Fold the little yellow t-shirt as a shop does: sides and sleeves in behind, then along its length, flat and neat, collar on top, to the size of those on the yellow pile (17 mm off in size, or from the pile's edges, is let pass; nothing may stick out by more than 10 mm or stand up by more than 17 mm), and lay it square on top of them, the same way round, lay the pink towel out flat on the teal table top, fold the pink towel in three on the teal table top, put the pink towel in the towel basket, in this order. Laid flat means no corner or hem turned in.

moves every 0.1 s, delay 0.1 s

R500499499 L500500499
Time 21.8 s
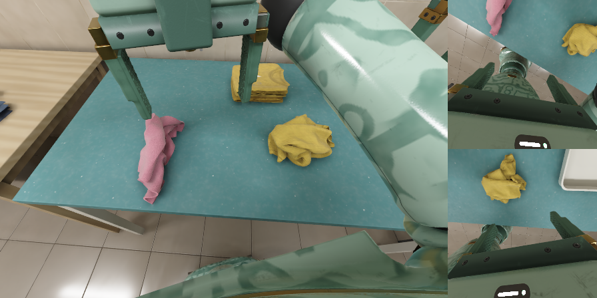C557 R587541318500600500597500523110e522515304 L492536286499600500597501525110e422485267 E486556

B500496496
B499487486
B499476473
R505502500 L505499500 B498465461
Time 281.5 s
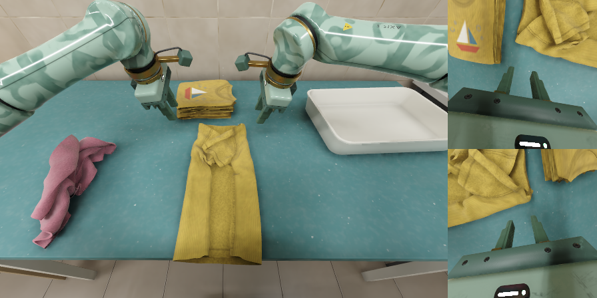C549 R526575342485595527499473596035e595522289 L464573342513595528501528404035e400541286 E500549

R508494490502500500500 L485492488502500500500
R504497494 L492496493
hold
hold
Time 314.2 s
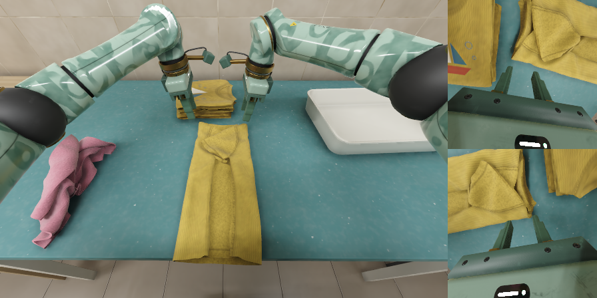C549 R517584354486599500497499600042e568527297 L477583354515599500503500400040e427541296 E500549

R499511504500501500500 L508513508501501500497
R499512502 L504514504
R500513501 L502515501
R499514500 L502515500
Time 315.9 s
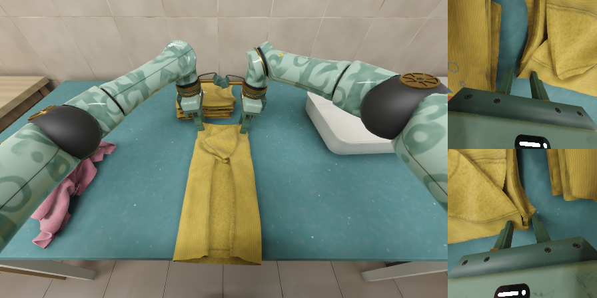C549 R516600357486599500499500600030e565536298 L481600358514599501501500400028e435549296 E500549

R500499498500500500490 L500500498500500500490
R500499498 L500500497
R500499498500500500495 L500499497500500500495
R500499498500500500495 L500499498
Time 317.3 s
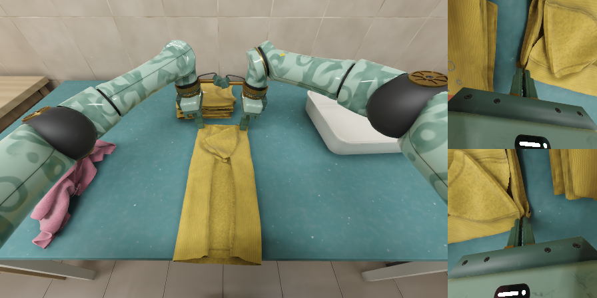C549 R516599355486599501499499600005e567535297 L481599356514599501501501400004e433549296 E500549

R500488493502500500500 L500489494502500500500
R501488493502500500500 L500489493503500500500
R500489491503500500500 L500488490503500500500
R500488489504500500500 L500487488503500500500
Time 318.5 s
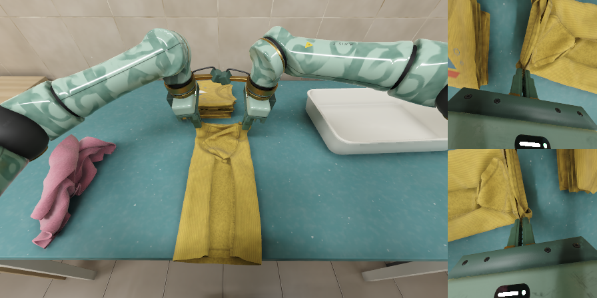C549 R516586341486597517499482598004e584527293 L481586343514597518502518402004e415546292 E500549

R500496486505500500500e508493496 L500496486504500500500
R500497490503500500500 L500497490503501500500
R500499495 L500499494
hold
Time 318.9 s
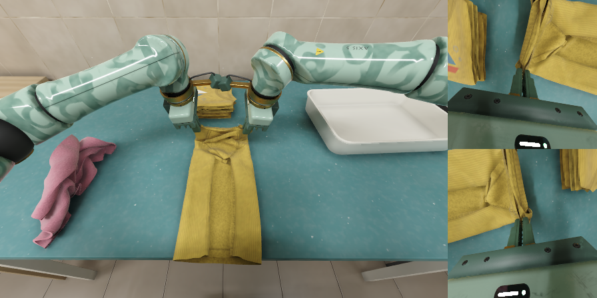C549 R516585336485596524499476597004e588525292 L481585337514596524501524403004e411546291 E500549

R500499499
hold
hold
B492500500
B479500500
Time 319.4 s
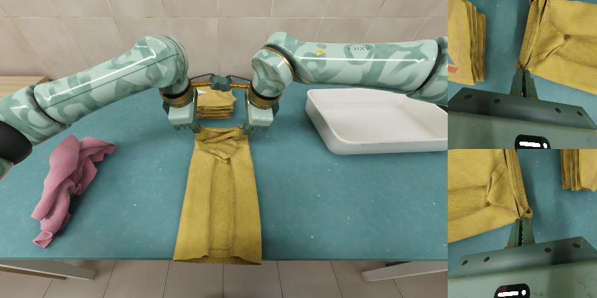C549 R516585336485596523499476597004e589524292 L481585337514596524501524403004e410546290 E500549

B466500500
B454501500
B446501500
B441501500
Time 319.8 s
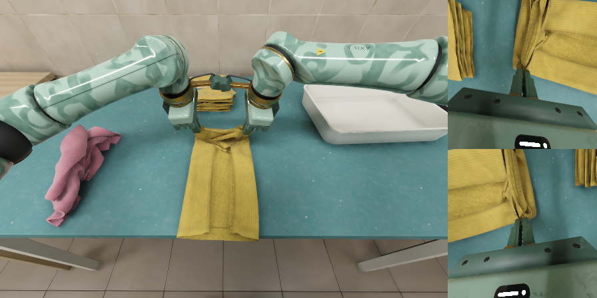C549 R516585336485596523499476597004e588524292 L481585337514596524501524403004e410546290 E500549

R501499499501500500500 B440501500
B444501499
R500500499 B451500499
B462500500
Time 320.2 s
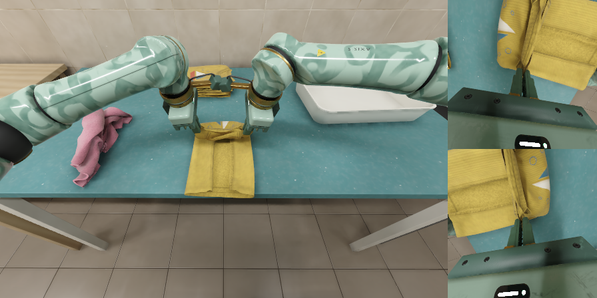C549 R516585336486596524499475597004e589525292 L481584337514596524501524403004e410546291 E500549

B475500500
hold
R500501502
hold
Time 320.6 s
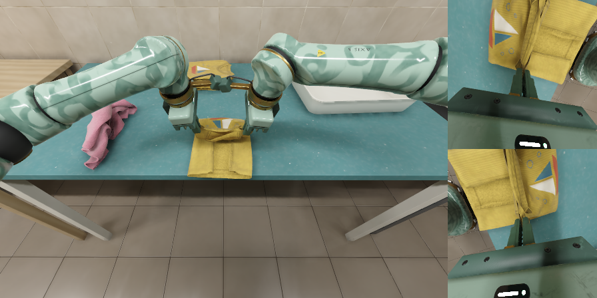C549 R516585336486596524499475597004e589525292 L481584337514596524501524403004e410546291 E500549

hold
hold
hold
hold
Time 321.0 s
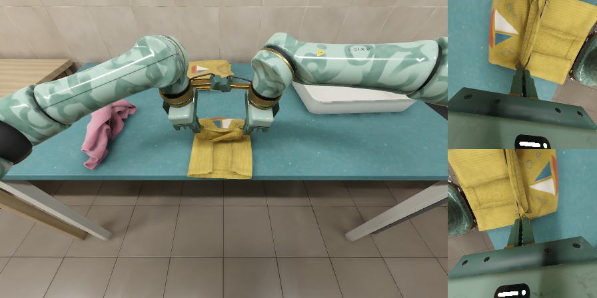C549 R516585336486596524499476597004e589525292 L481584337514596524501524403004e410546291 E500549

hold
hold
R500498498 L500498498
R500497496 L500498496
R500496495501500500500 L499497494501500500500
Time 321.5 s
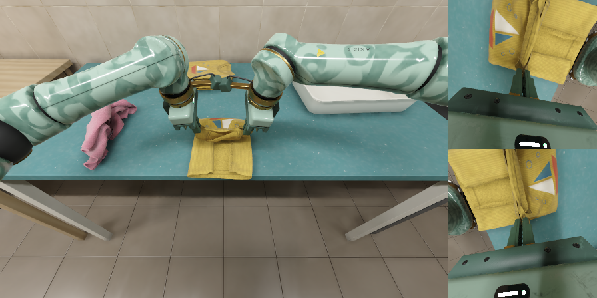C549 R516585335486596524499476597004e589524292 L481584337514596524501524403004e410546290 E500549

R499496494 L499496494
R499496493502500500500 L499495493502500500500
R499496492 L499496492
R499496492502499500500 L499496492502499500500
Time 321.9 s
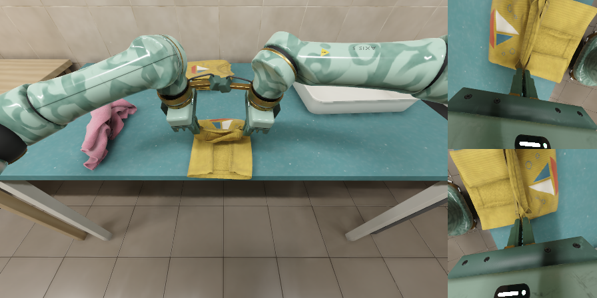C549 R516583333485596525499474597004e590524291 L481583334514596526501526403004e409545290 E500549

R500497493 L499497492
R500498492501500500500 L499498492501500500500
R499498492502500500500 L499499492502500500500
R499499491 L499499491
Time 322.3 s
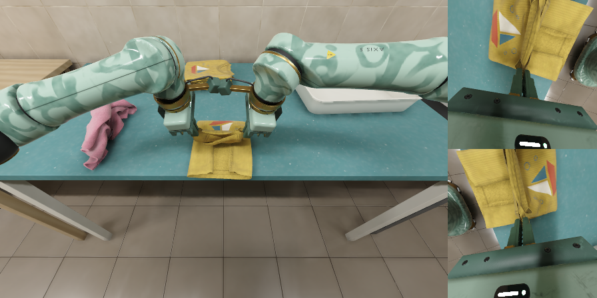C549 R516582330485595527498472596004e591523290 L480582331514595528502528404004e407544289 E500549

R499499491502500500500 L499499490502500501500
R499499491503500500500 L499499491503500501500
R499499490503500500500 L499499491
R499500491502500500500 L499500491502500500500
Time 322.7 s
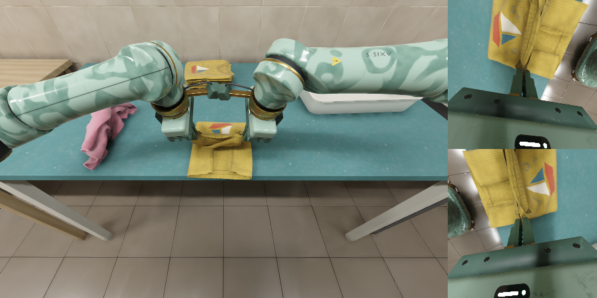C549 R515582326485594531498469595004e592522290 L480582327513594531502532405004e405544288 E500549

R499500493502500500500 L499500492
R500500494 L500500494501500500500
R500499496 L500499496501500500500
R500499497
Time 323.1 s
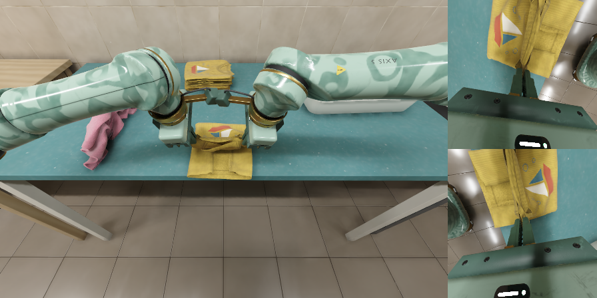C549 R515582323485593533498466594004e593522290 L480582324513593533502534406004e404544288 E500549

hold
hold
R500499500501500500500
hold
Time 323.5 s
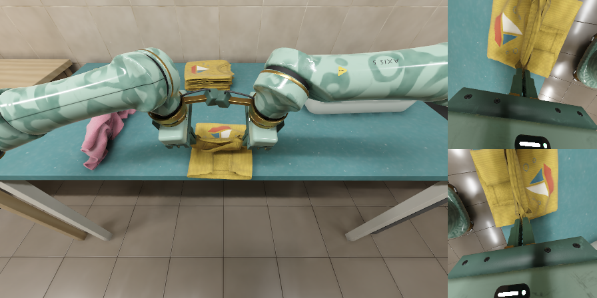C549 R515582323485593533498466594004e593522289 L480582324513593534502534406004e403544287 E500549

hold
R500502498 L500501498501500500500
R500504497 L500504497
R500506497501500499500 L500506496501500500500
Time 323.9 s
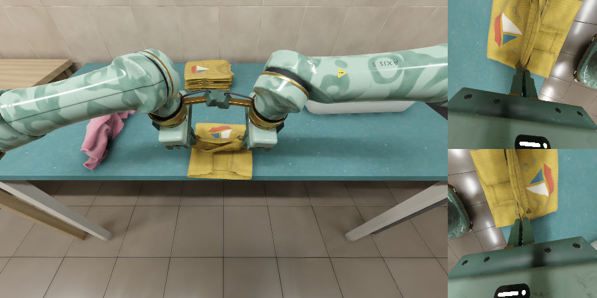C549 R515583322485593534498466594004e593522289 L480583323513593535502535406004e403544287 E500549

R500507496502500499500 L500507496502500500500
R500508495 L499508496
R500509496502500500500 L499509496502500500500
R500509496 L500509496502500500500
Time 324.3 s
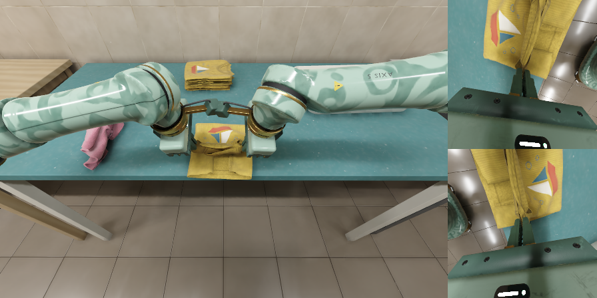C549 R515586321486592535498464593004e593524290 L480586322513592536502536407004e402546287 E500549

R500509496502500500500 L500509496502500500500
R500509496502500500500 L500509496502500500500
R500509496502500500500 L500509496
R500509497502500500500 L500509497502500500500
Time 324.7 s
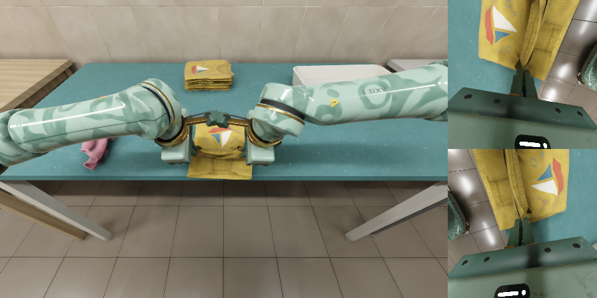C549 R515590319486591538498462592004e593526290 L480590320513591539502539408004e402549286 E500549

R500509497502500500500 L500509497
R500509497 L500509497501500500500
R500509497501500500500e498502501 L499509497501500500500
R500508497 L499508497
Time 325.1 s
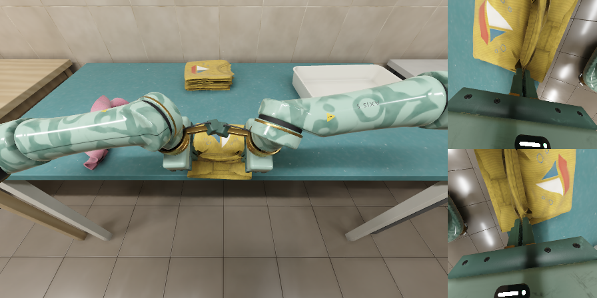C549 R515595318486591540498460592004e593529291 L480594319513590540502541409004e401552285 E500549

R500507497 L500507497
R500505496 L501505497
R500503496 L500503496
R500501496 L500502495
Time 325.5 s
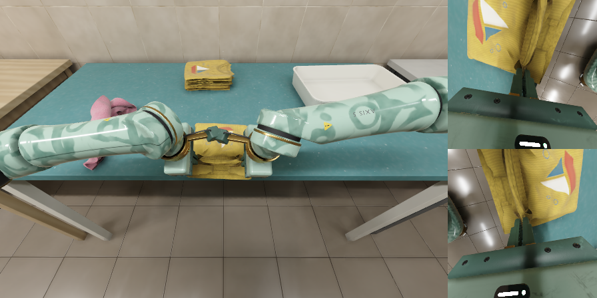C549 R515597317486591540498459591004e592530291 L480597318513590541502541409004e401554284 E500549

R500500495 L500501495
R500500494 L500500494
R500500493 L499500493
R500500493 L499500493
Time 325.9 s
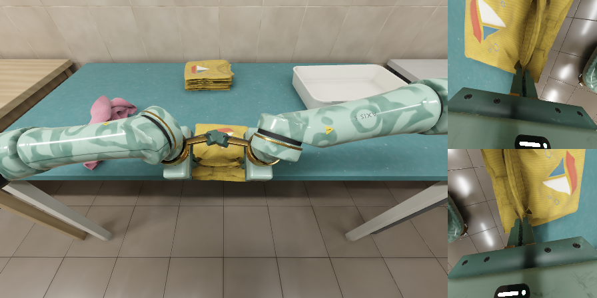C549 R515598315486590540498459591004e592530291 L479598316513590541502541409004e401555284 E500549

R500500494 L500500494
R500500494 L500500494
R500500495 L500500495
R500500497
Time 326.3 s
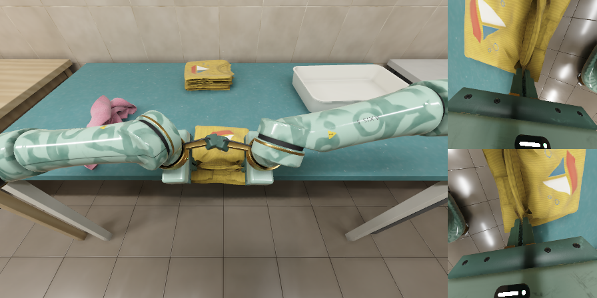C549 R515598312486591540498459591004e592530291 L479598314513590541502541409004e400555283 E500549

R500500498 L500499498
hold
hold
hold
R500499497498500500510 L500500498497500500510
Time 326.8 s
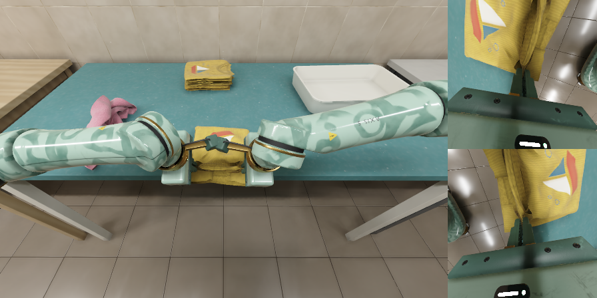C549 R515598312486591540498459591004e592530291 L479598313513590541502541409004e400554284 E500549

R500499495495500500519 L500499496495500500519
R500499495493500500500 L500499494493500500500
R500499495492501500507 L500498494492500500507
R500498495493500500500 L500498495493500500500
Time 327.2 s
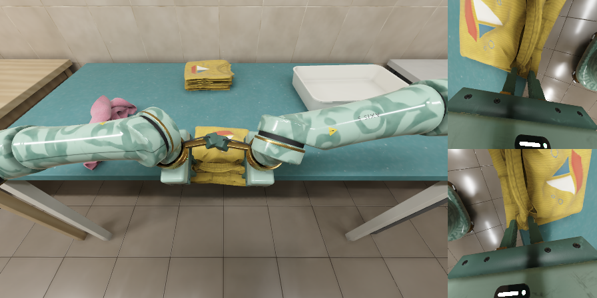C549 R515598310486593534498465594023e593530291 L479598312513593535502535406023e400553284 E500549

R500497496495500500500 L500497496495500500500
R500494497 L500494497
R500490498 L500490499
R500486499 L500486499
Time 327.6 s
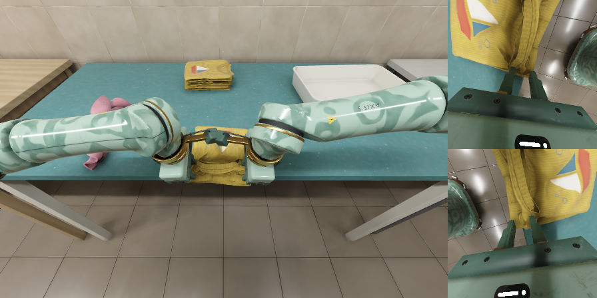C549 R515596309486595527499472596030e593530291 L479596310513595528502528404030e400551285 E500549

R500483500e501487498 L500483499
R500483499 L500483500
R499484500500500500497 L500485500500500500497
R499487504499500501500 L501487503499501499500
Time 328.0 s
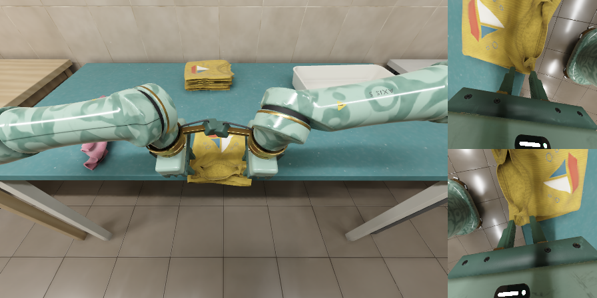C549 R515590309486595527498472596030e593525290 L479590310513595528502528404030e400546286 E500549

R498490508499499502493 L502490508499501498494
R497491514498499503500 L503491514498501497500e502503501
R495492518497499504493 L504492518497501496493
R494493521497499505500 L504493520497501496500
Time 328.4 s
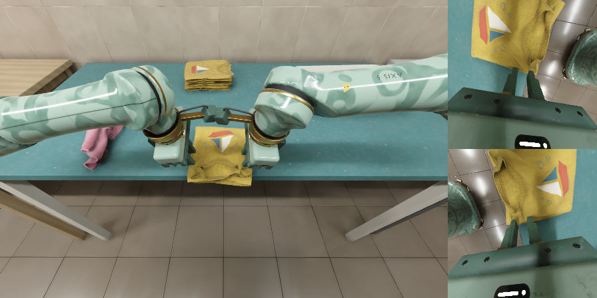C549 R514585312483595525498474597021e594524290 L480585314516595526501526403021e401545286 E500549

R495494520497499505496 L504494520498501496496
R496495517498499504500 L504495516498501496500
R497496513499499503500 L502497512498500497500
R498498507 L501498507499500498500
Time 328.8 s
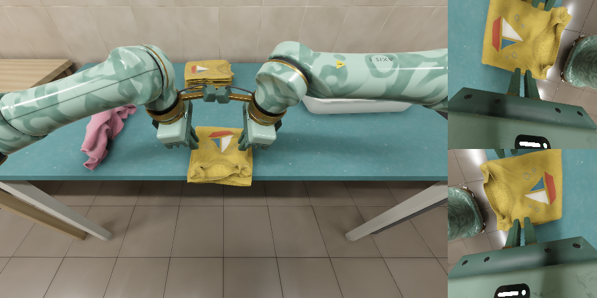C549 R511583321477595521499478598009e593526290 L482583322522595521501521402010e403546287 E500549

hold
hold
hold
hold
